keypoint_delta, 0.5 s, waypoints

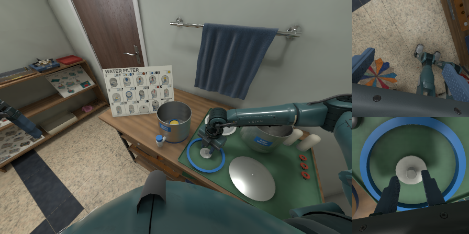R 151 511 301, 0 100 1, 68 0 -74, 36. L -439 259 181, 0 100 1, 95 0 31, 110. Base. Head -8 45. Camera 564, 0 70 71, 100 0 0

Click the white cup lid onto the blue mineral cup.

R500522499 L500500500 B500500500 E500500
